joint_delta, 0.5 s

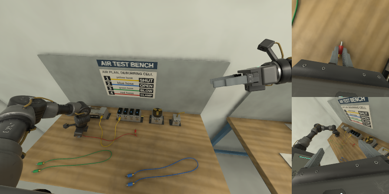R joints 77 60 -31 123 -65 29 -57, 455 -203 546, 21 88 -44, 82 -40 -41, 110. L joints 76 46 -123 75 -66 -17 50, 452 559 17, -12 44 -89, 97 26 0, 14. Torso joints 894. Base. Camera 134 9 738, 75 8 -66, 11 -99 0

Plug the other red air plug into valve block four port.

R499501501501501501500500 L540520510574451483528486 B500500500
